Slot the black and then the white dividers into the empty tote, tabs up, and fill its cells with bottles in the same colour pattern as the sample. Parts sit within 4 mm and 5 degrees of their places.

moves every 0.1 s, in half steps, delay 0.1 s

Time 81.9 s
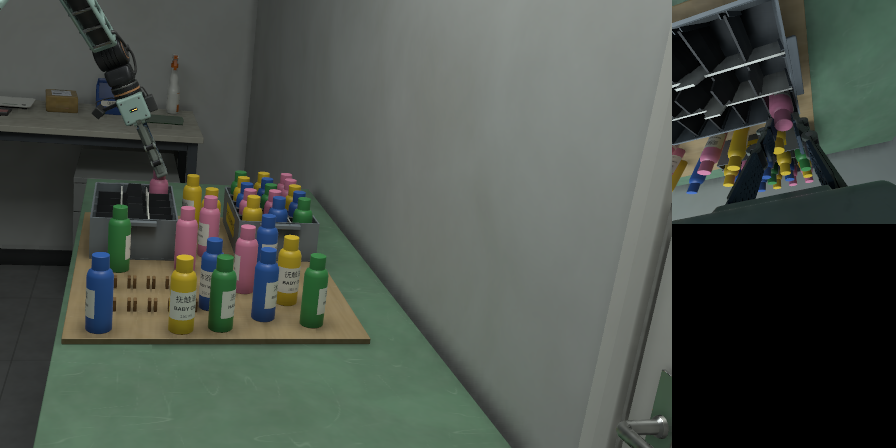C516 R407615725541591509477501597028e352496655

hold
hold
R500500500500500500500
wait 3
R500500500500500500510
R500502500
hold
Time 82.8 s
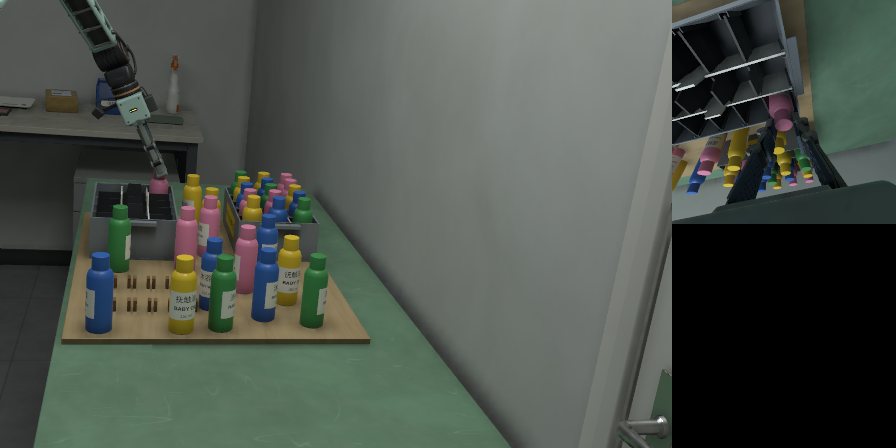C516 R407615725541591509477501597028e352496655

R500502500
hold
R500498500
R500492500
R500480500
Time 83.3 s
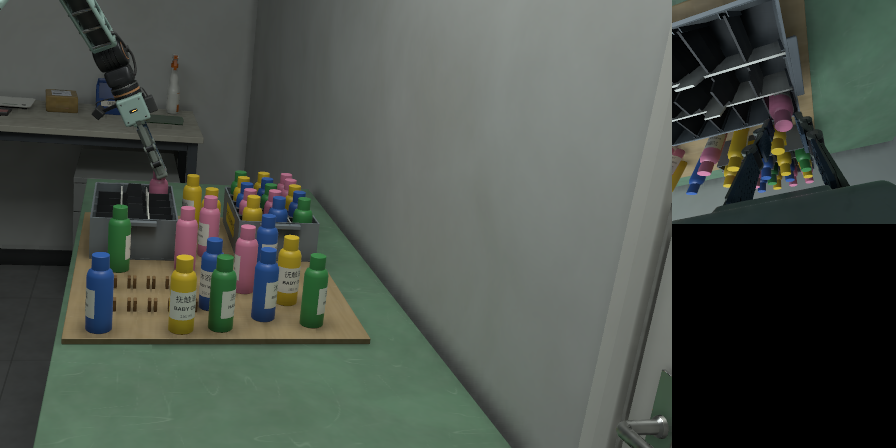C516 R407615725541591509477501597038e352496656

R504464495499500503500
R514448484499500506500
R527444467498500508506
R544456446497500514500
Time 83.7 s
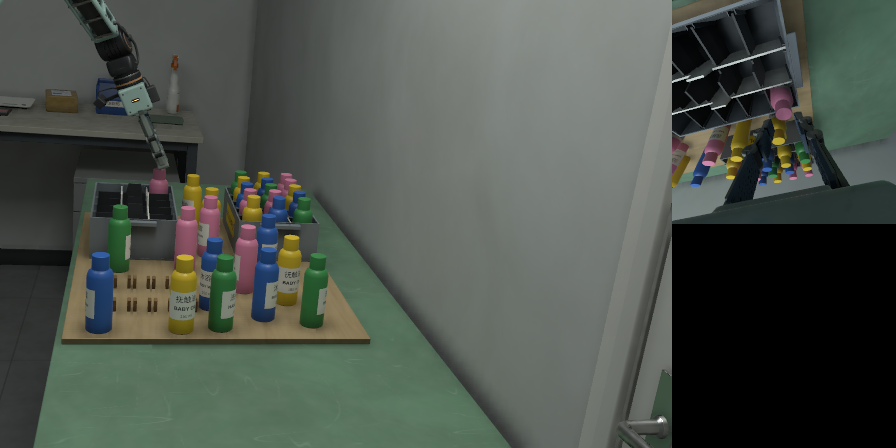C516 R409607724539592509477501597038e352493651

R555472433494500518500
R561482427495500519500
R562490426495502519500
R565494422494502520500
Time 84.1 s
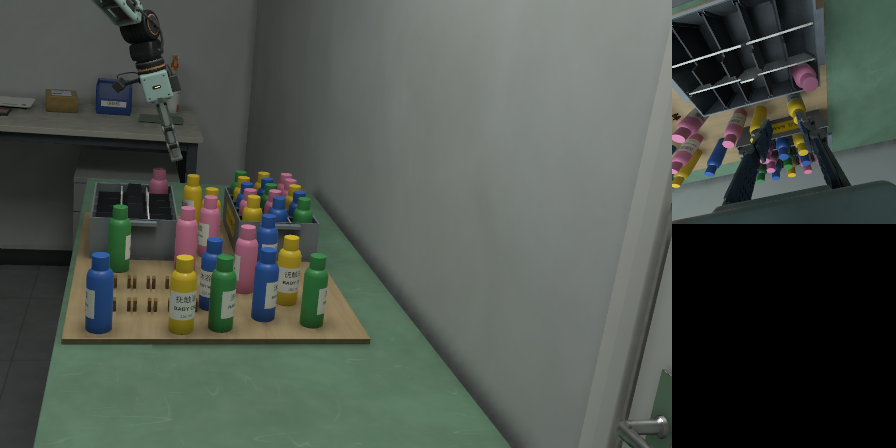C516 R419600710528596506477501597044e358490640

R561498427495500522500
R562500426495500519500
R561504427495500519500
R559510428495500519500
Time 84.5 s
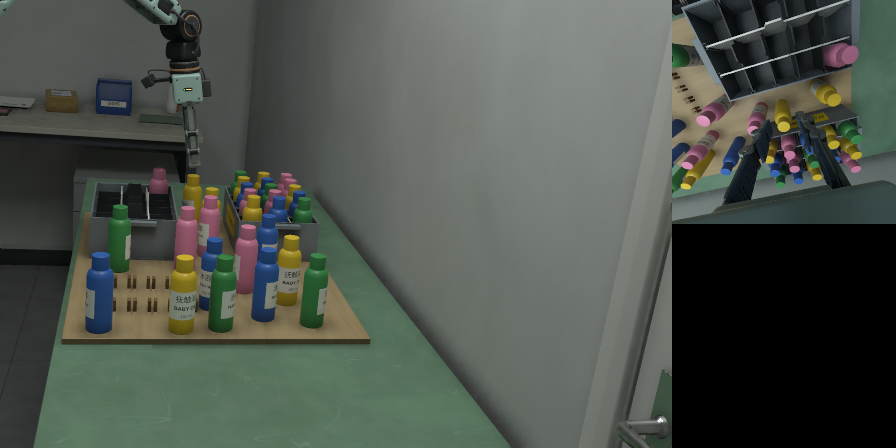C516 R433599693513599503477500597044e369494632

R553518437496500517500
R539526452497500511500e543532483
R521530473497500507500
R510526489
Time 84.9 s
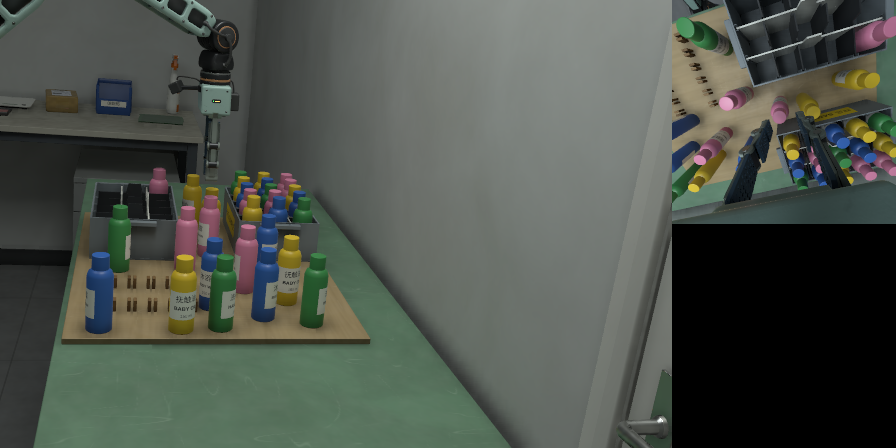C516 R444603679500600501477499597044e380501628

R502518499
R498512501
R500506500
hold
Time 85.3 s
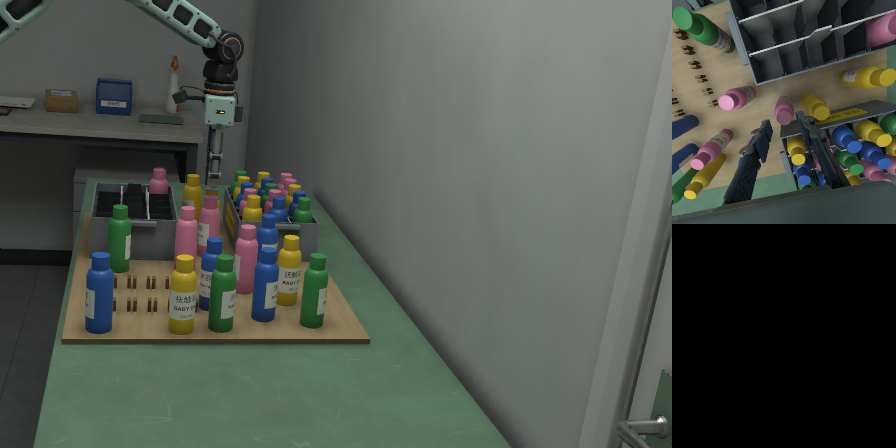C516 R445607678499600500477500597044e382503628

hold
R500512500
R501526502
R503534501
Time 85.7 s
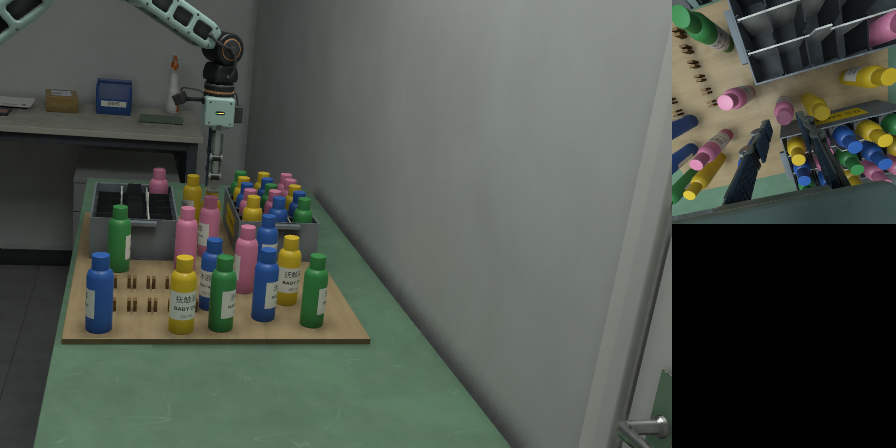C516 R445608678499600500477500597044e382504628

R502534499502502499500
R499528498
R500520500500500500500
R501510502
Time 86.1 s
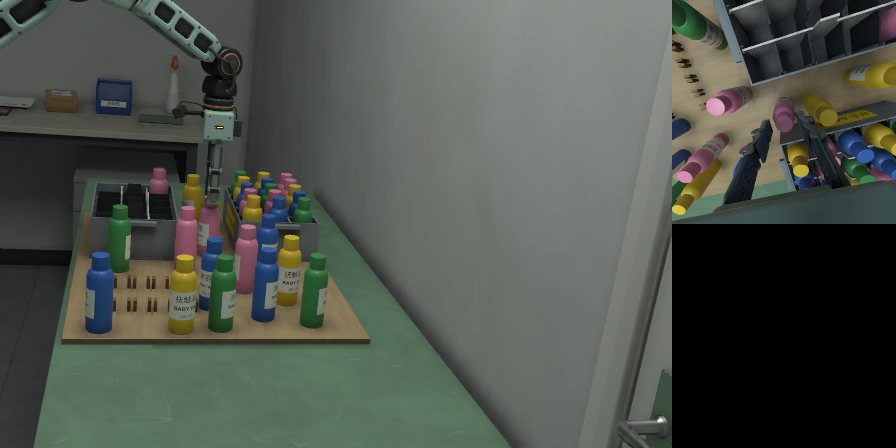C516 R445615678499600500478500598044e384506629

R500504500
hold
R500500500
hold
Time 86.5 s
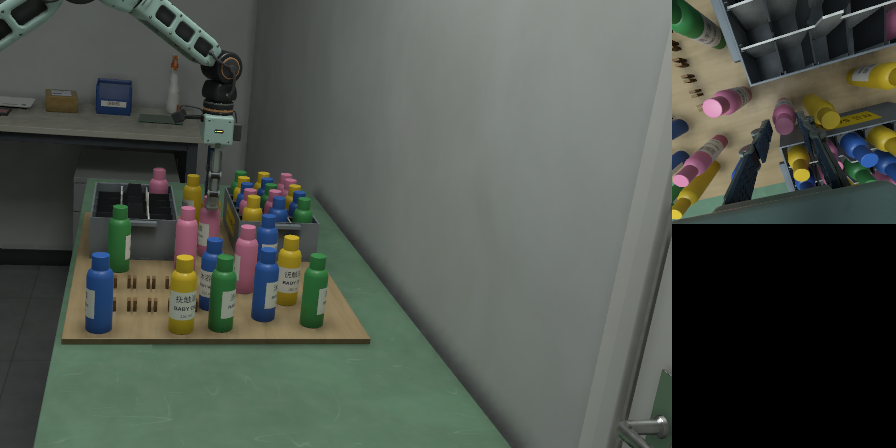C516 R445617678499600500478500597044e385507629

R501500502500500500460
R500500500500500500460
R500500500500500500460
hold
hold
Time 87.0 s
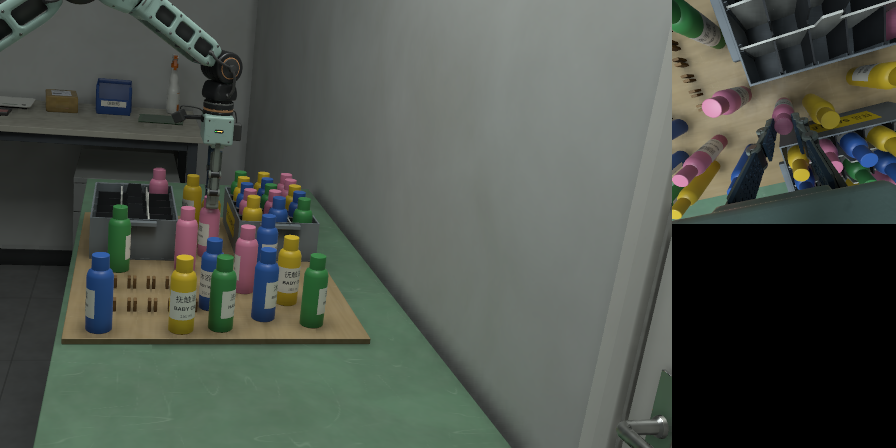C516 R445617678499600500478500597028e385507629

hold
hold
hold
R500482500
R500460500
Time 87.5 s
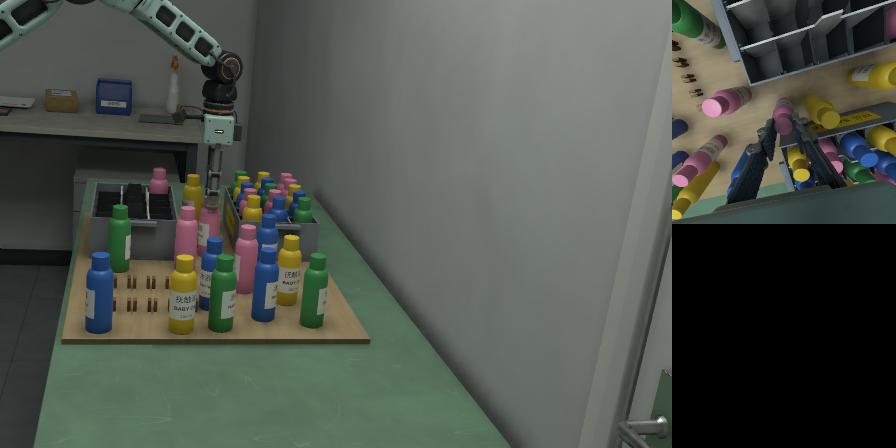C516 R445617678499600500478500597027e385507629

R498432501
R497414502
R492400505
R484396512
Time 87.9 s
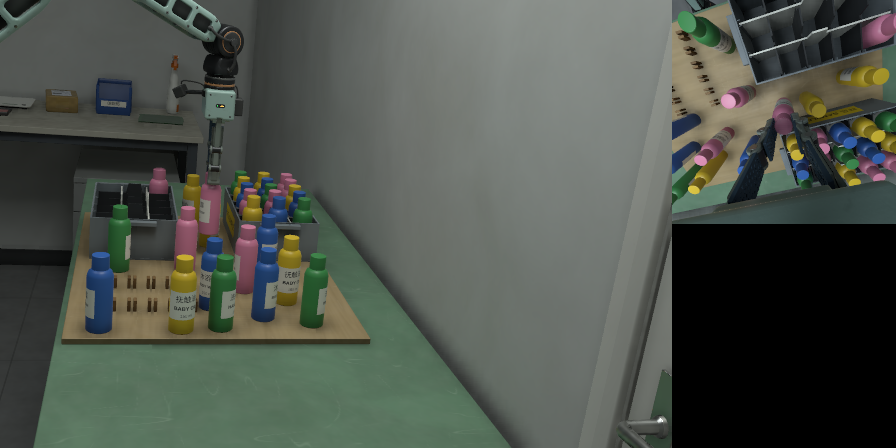C516 R445601678499600500478500597027e381502628

R473404524
R462412538
R444442554
R432472566
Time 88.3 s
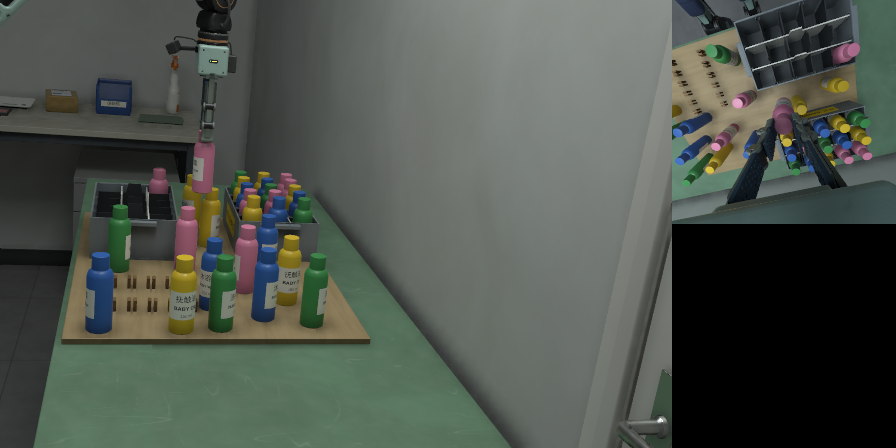C516 R438580685499600500478500597027e373496629

R427492571e478492521
R425500572
R425508572
R429514568
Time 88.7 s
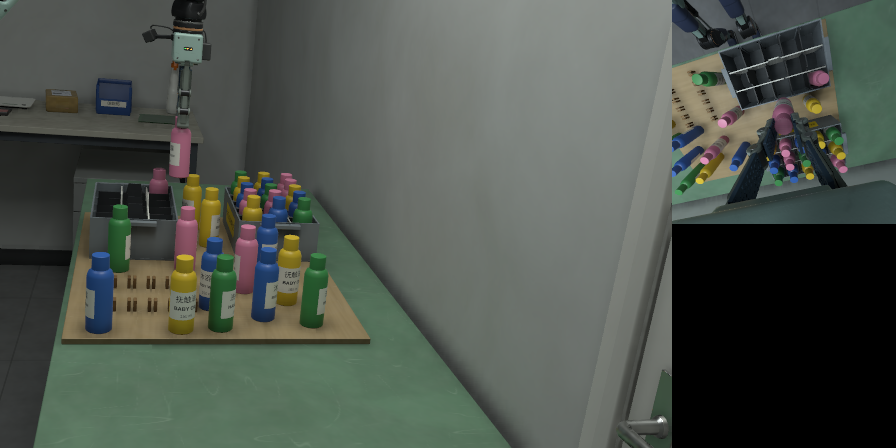C516 R422579701499600500478500597027e368493634

R446524553
R464530534
R483528518
R496520505
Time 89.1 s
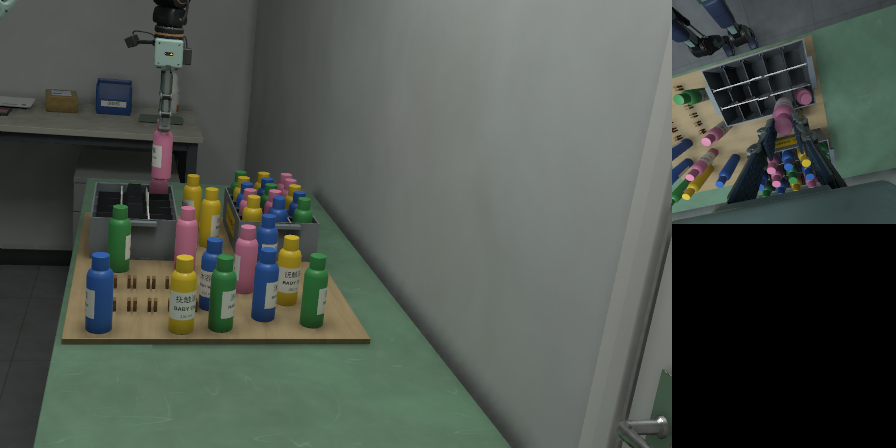C516 R411585711499600499478500597027e365494640

R500510500
R502506499
hold
hold
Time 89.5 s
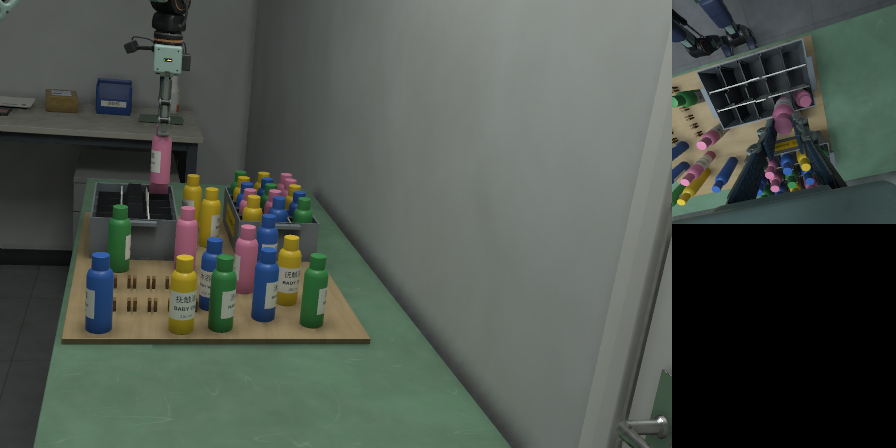C516 R411587712499600500478500597027e365495640

hold
R500512500
R500528500
R502552499
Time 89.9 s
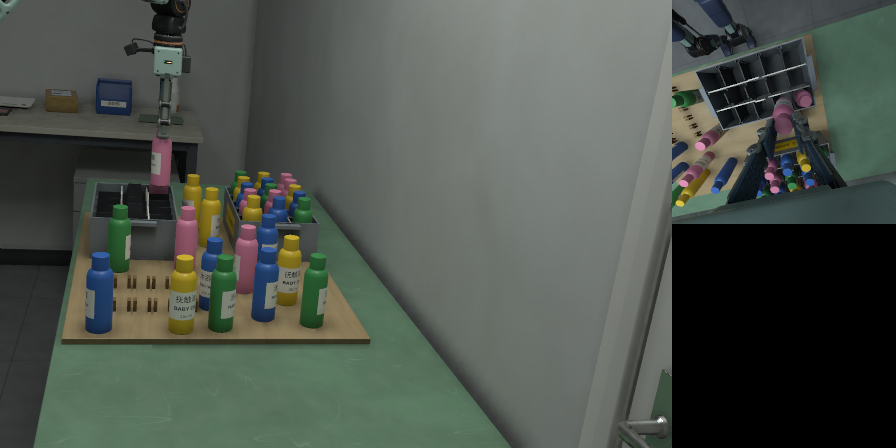C516 R411589712499600500478500597027e366495640

R502570499
R500578500
R500576500
R500564500
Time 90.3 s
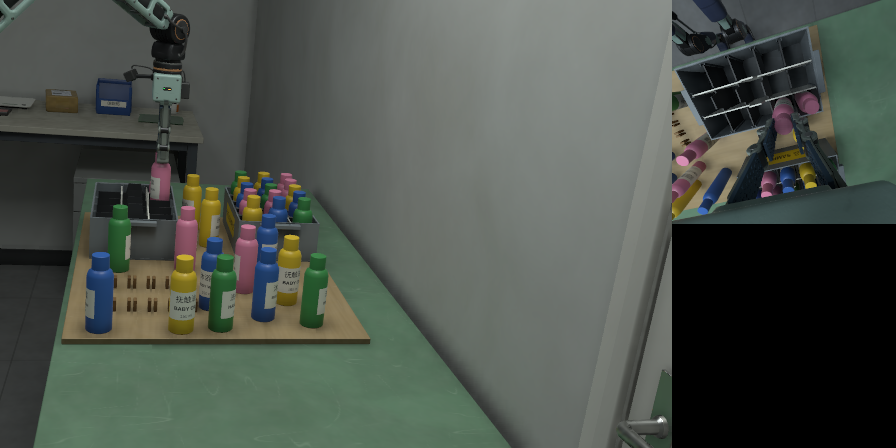C516 R411605712499600500478500597027e369499643

R500550500
R500534500
R498520501
R498508501
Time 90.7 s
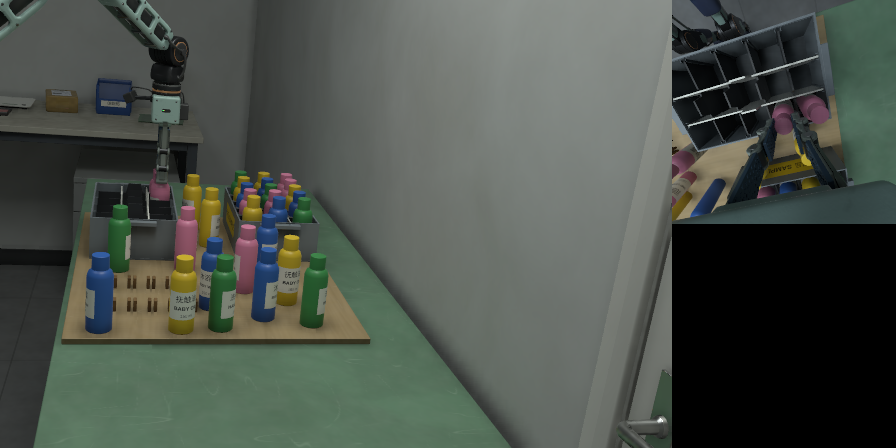C516 R412615711499600500478500597027e372502646

R500504500
hold
hold
R500502500499500498511
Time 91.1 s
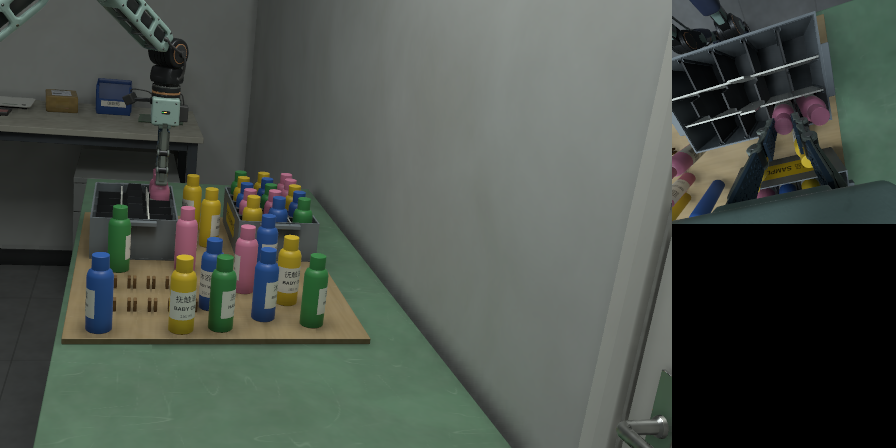C516 R411616712499600500478500597027e372503646

hold
hold
hold
hold
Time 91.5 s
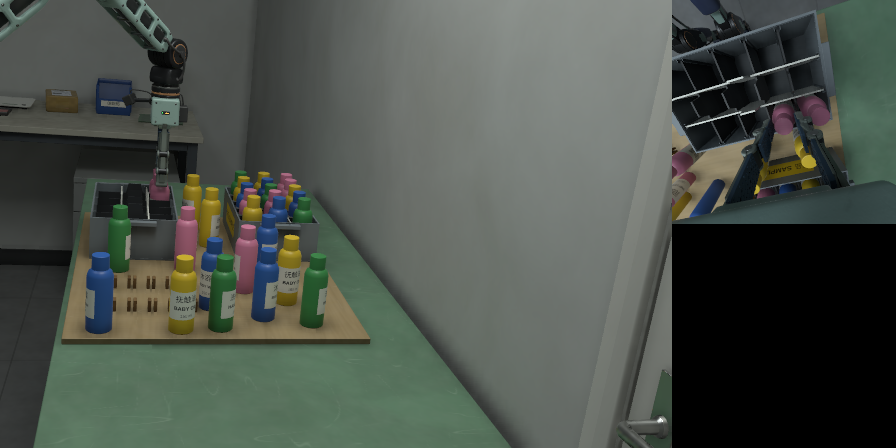C516 R411616712500600499478501597039e372503646

hold
R500498500
hold
R500490500
R500478500
R505460497e497488483
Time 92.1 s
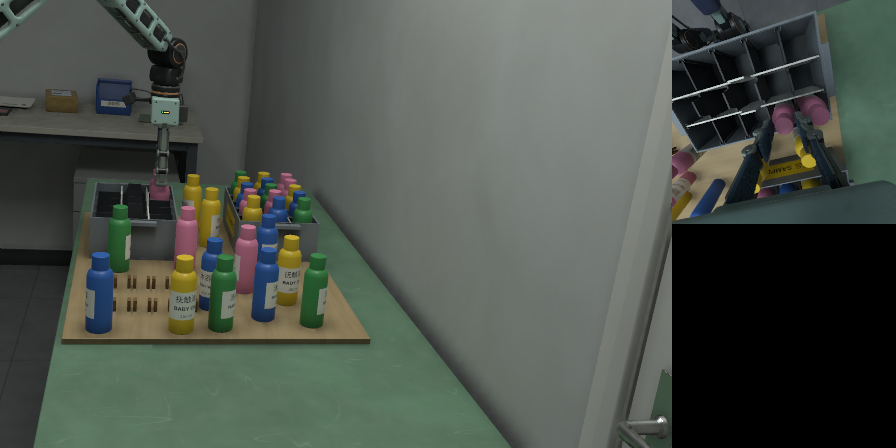C516 R411615712500600499478501597039e372503646

R514442492
R532436483500500500506
R556446472
R575466465
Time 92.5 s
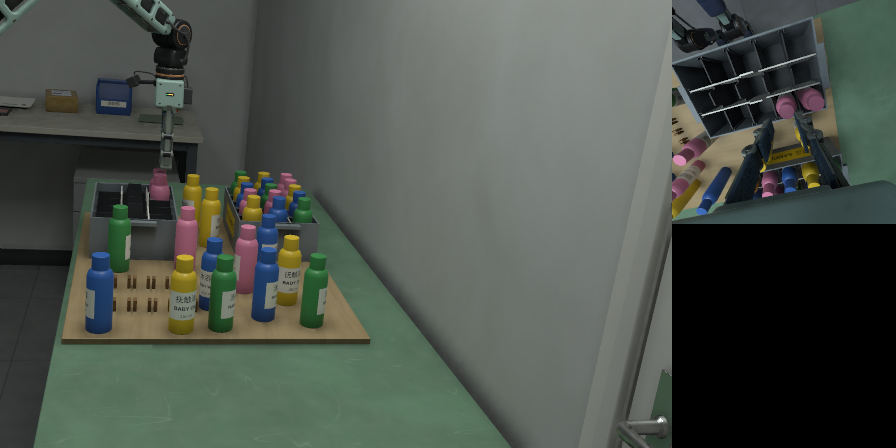C516 R415604710500600499478501597040e371499642

R583486460
R585500459
R582508458500498500500
R568518465
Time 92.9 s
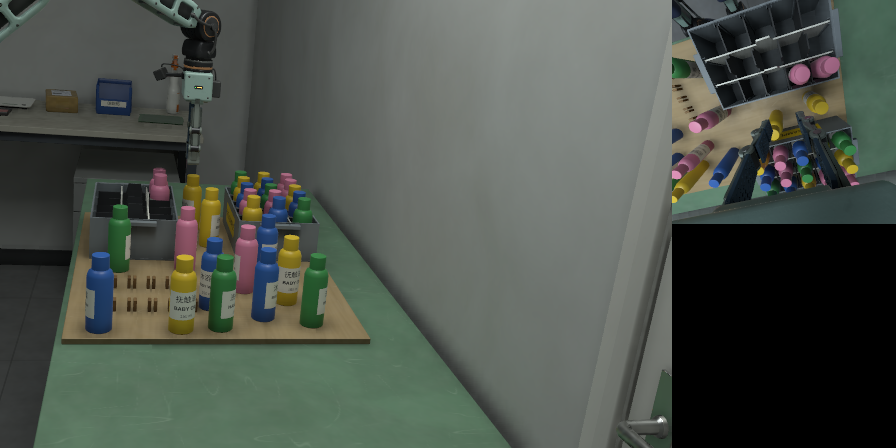C516 R432599701499600500478500597045e377503639

R547528478
R524532490
R510526496
R502518499
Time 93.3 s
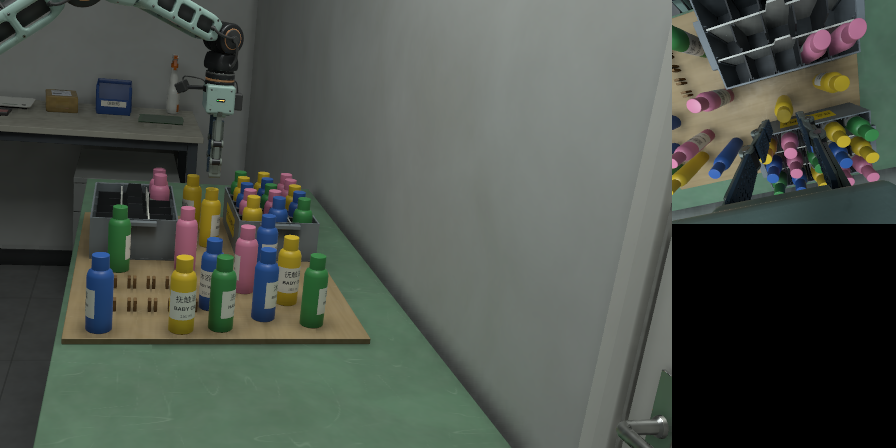C516 R443604695499600499477500597045e383509638

R498510501
hold
hold
hold
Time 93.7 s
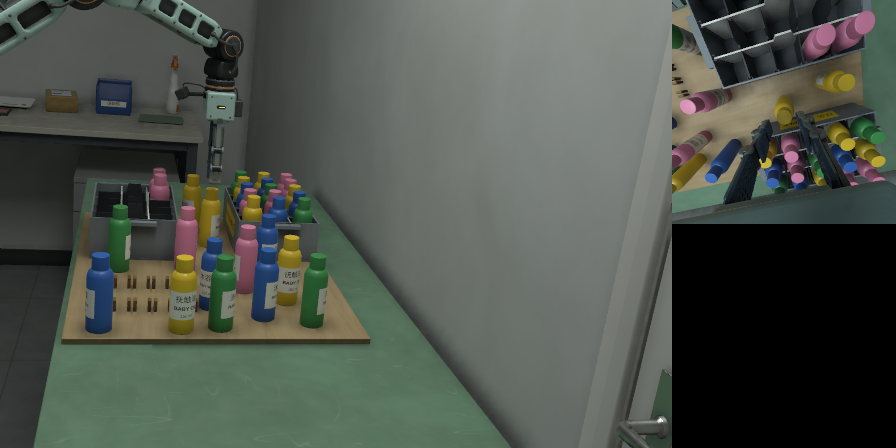C516 R443607695499600499477500597045e383509638

R500512500
R500524500502502499500
R498534501
R500536500
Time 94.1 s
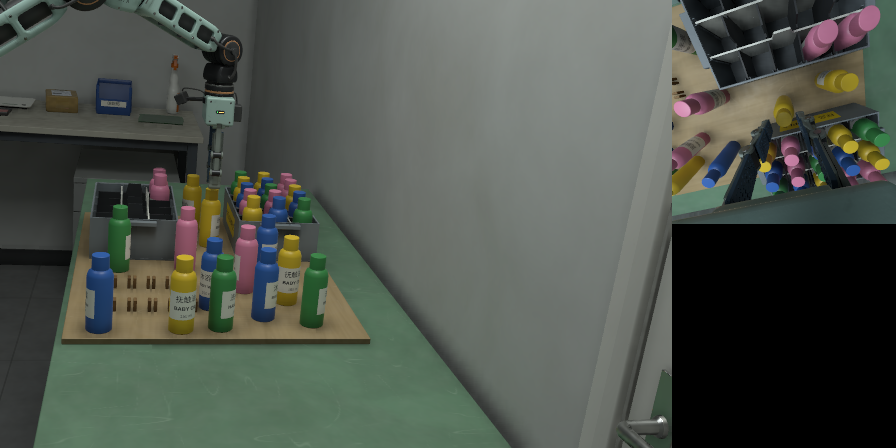C516 R443611696500600500478500597045e384510638

R500530500
R500520500
R497510499
R500506500
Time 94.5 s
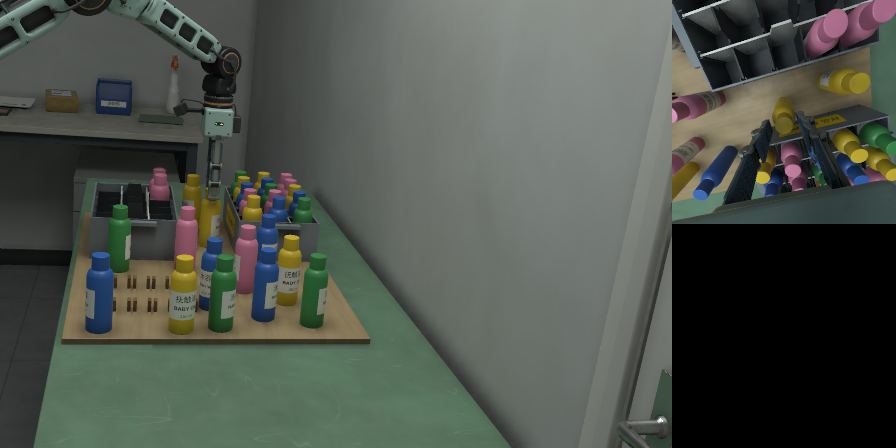C516 R443616695500600500478500597045e385512639

hold
R500500500
R500500500501500502460
R500500500501500502460
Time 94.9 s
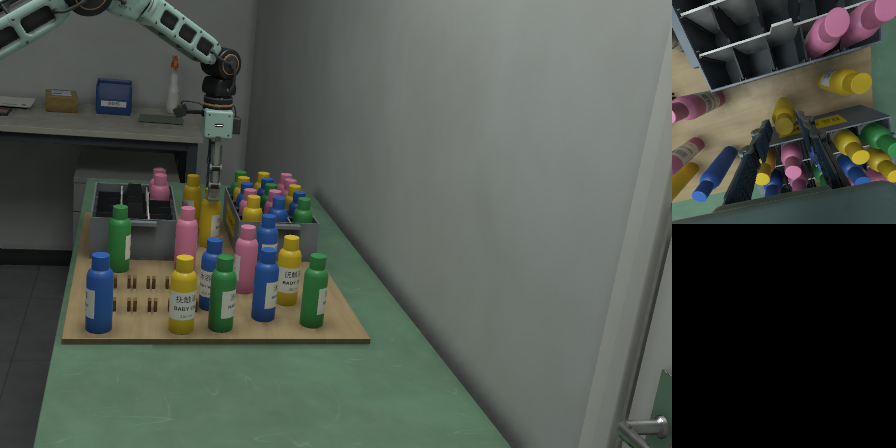C516 R443617695500600500478500597045e385512639

R500500500500500500460
R498500501500500500467
hold
hold
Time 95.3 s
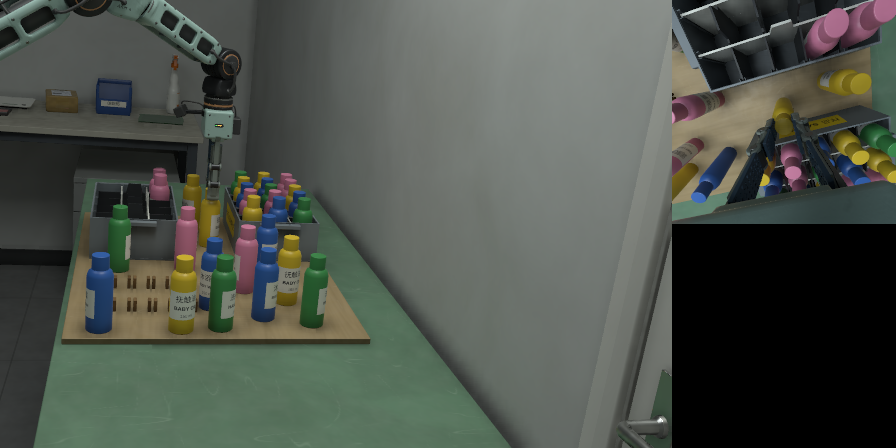C516 R443617695499600500478499597028e385512639

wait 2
R500480500
R499460498
R494432499
R491412501e480468487
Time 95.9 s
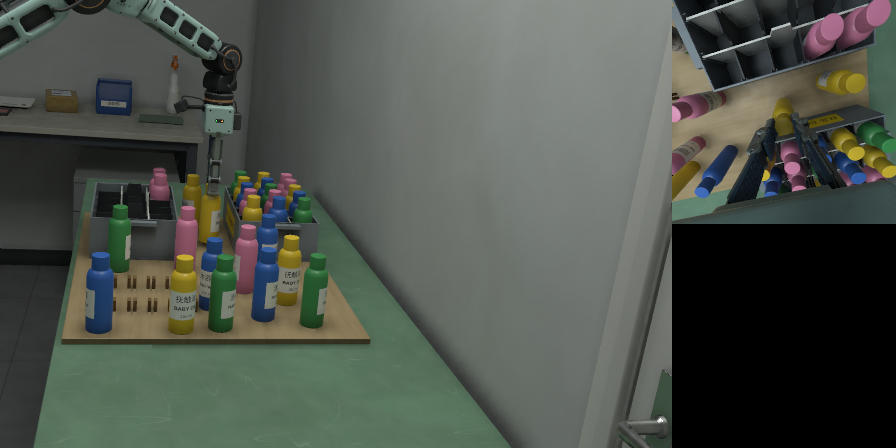C516 R443613695499600500478499597027e384511638

R479400501e473462486
R468404501e467460488
R448412504e457454487
R429424504497498499500e449450487
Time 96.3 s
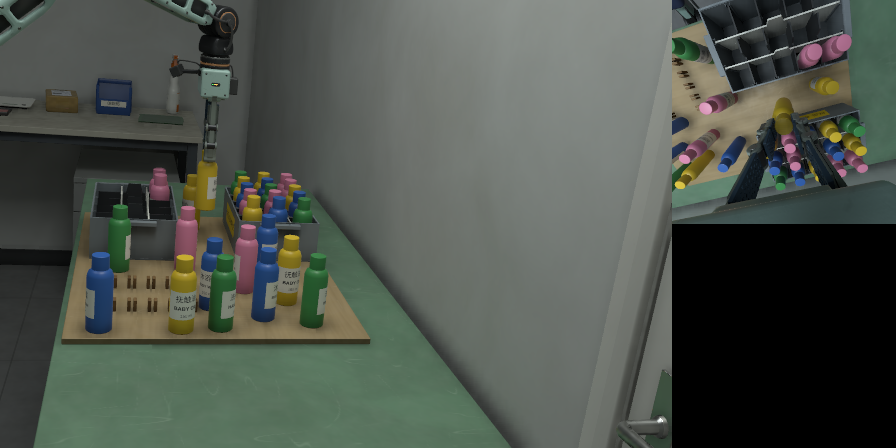C516 R439593696499600501478499597027e378502635

R412450505
R407478506498500501500
R426504506
R450522503
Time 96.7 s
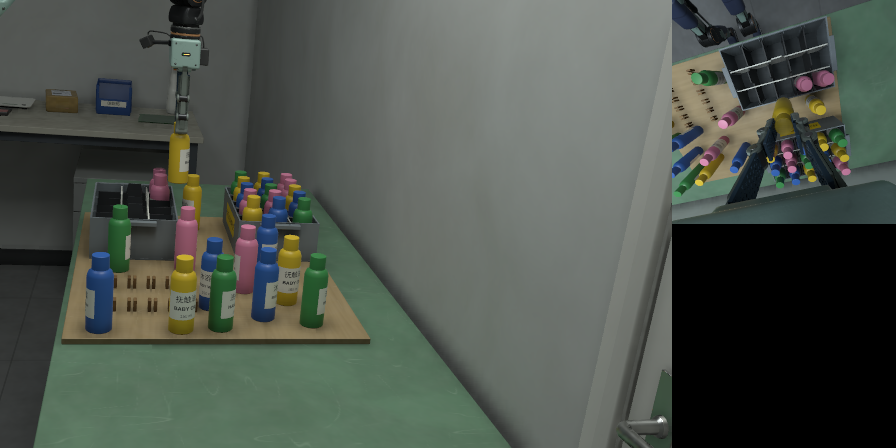C516 R421581697500600500477500597027e366491632

R478526502
R494520501
R500512500
R500508500
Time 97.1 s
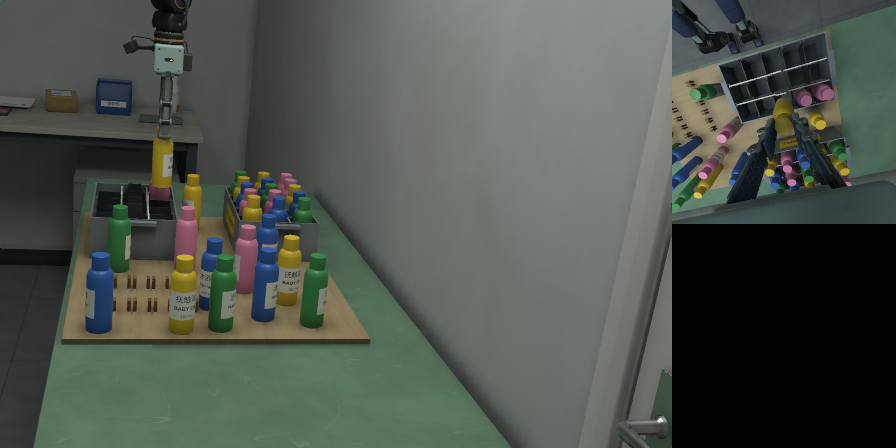C516 R414586698499600499477500597027e363490632

hold
hold
hold
R500512500
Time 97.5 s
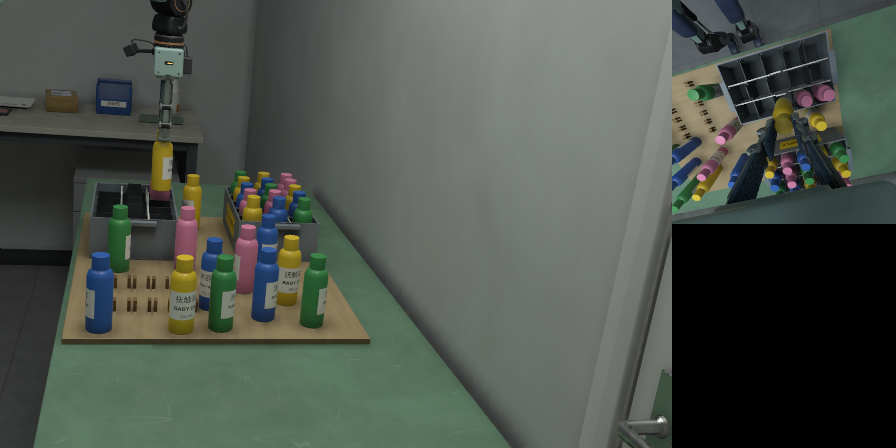C516 R414587698499600499477500597027e363490632

R500528500
R500552500501500502500
R502568499
R502578499
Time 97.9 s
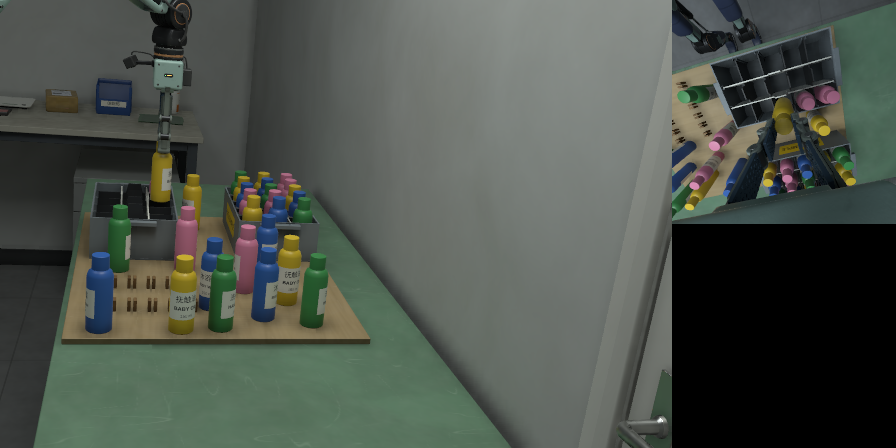C516 R414596698499600500477500597027e365491633

R500578500
R500568500
R500550500
R500532500
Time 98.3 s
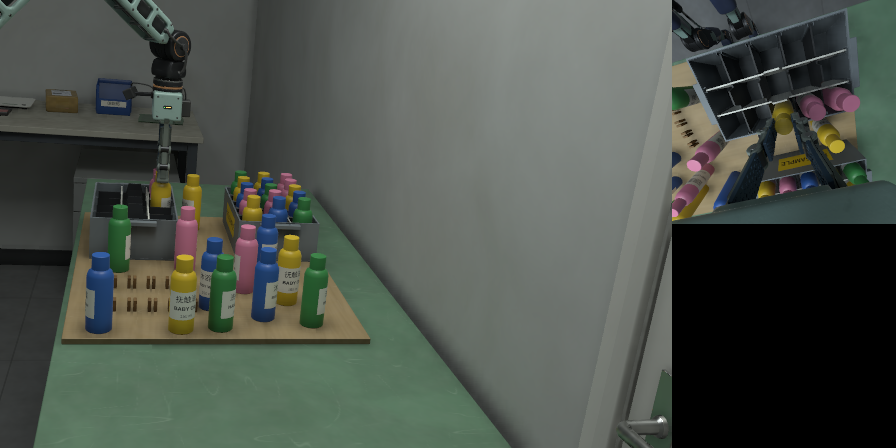C516 R415612698499600500477500597027e370496636

R500518500
R499510498
hold
R500502500
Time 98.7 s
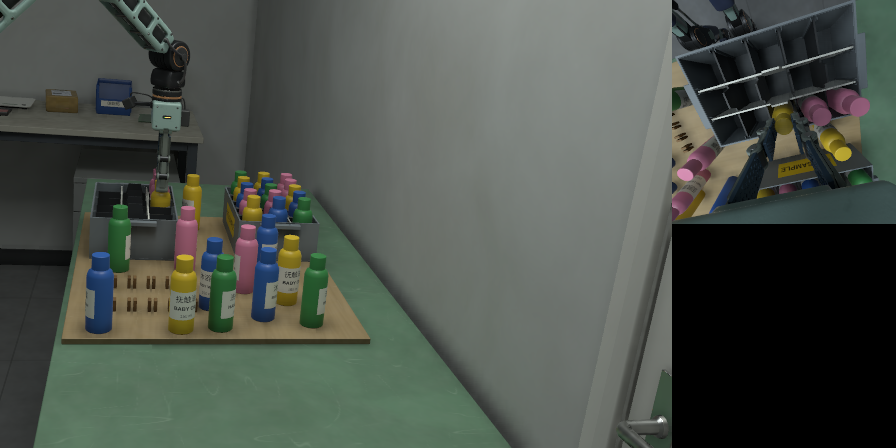C516 R414616697499600500477500597027e372498637

hold
hold
R500500500
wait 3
R500500500500500500511
R500502500
hold
hold
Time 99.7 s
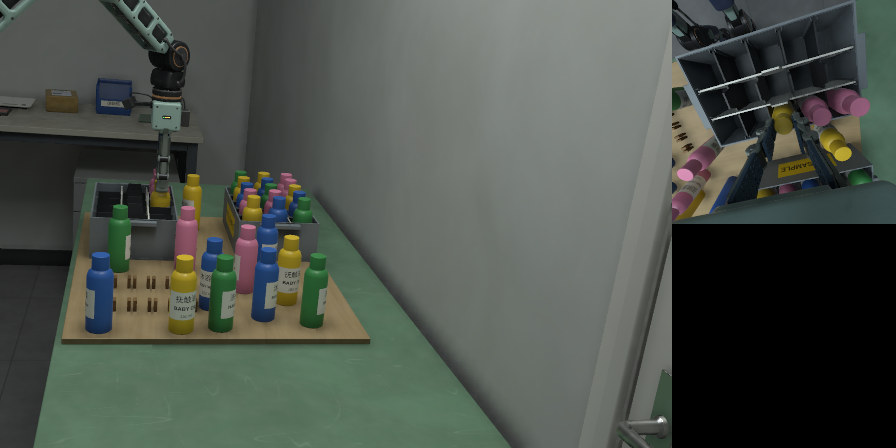C516 R415616697499600500477500597034e372498637

hold
R500498500
R500492500
R500478500
R505462497
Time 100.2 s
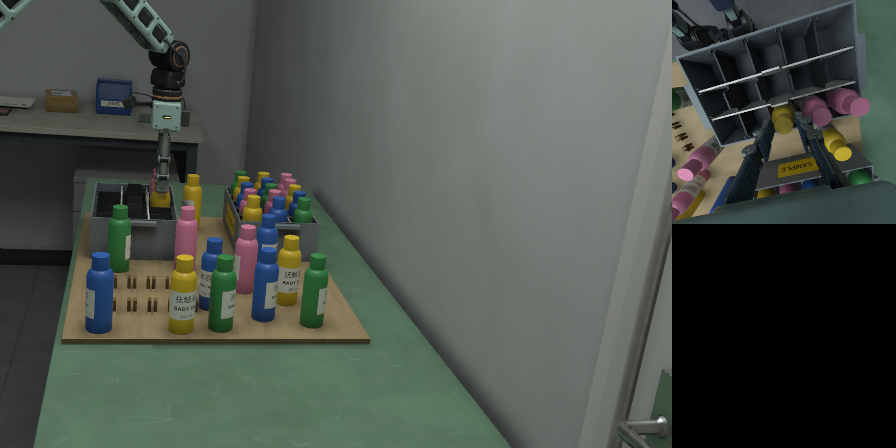C516 R415615697499600500477500597039e372498637

R521446485502500499500
R541442472501500497506
R562454457501500497500
R581470448501500497500
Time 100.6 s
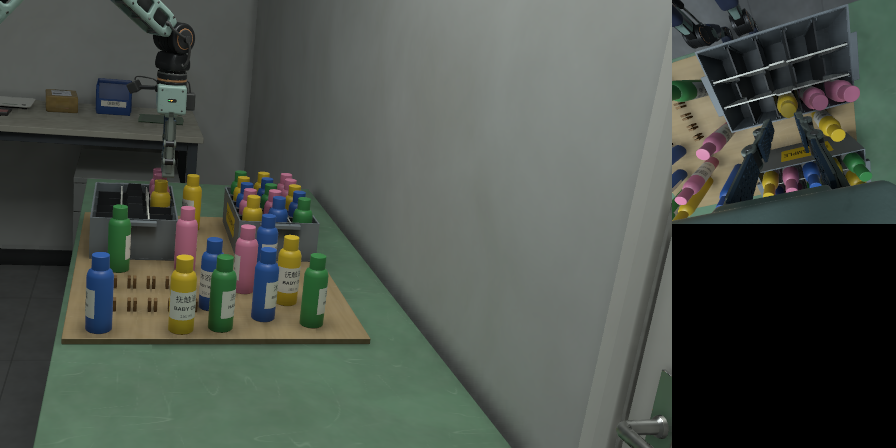C516 R419605694500600501477499597042e369494633

R586482442501500497500
R588488441500500496500
R586492442501500494500
R586494442501500494500
